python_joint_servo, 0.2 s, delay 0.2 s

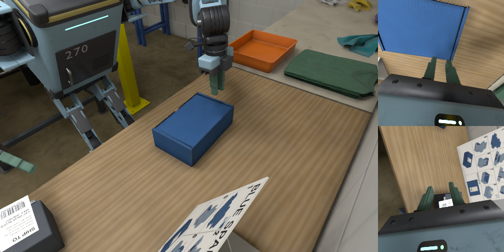R joints 114 101 -97 122 -76 27 -91, 464 -410 127, 67 44 -59, 67 -4 74, 39. L joints 134 14 -110 60 -73 80 -137, 656 120 163, 10 1 -99, -1 100 1, 23. Torso joints 382. Base. Camera 1024 -414 595, -50 54 -68, 75 66 -4
right.servo_j([1.985, 1.765, -1.702, 2.133, -1.320, 0.478, -1.596])
right.gripper.move(0.039)
left.servo_j([2.345, 0.239, -1.925, 1.040, -1.268, 1.395, -2.392])
left.gripper.move(0.023)
torso.move(0.382)
base.move(0.000, 0.000, 0.000)

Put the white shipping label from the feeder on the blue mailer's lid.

right.servo_j([2.277, 1.881, -2.012, 1.896, -0.667, 0.599, -2.402])
right.gripper.move(0.036)
left.servo_j([2.333, 0.242, -1.904, 1.038, -1.289, 1.405, -2.389])
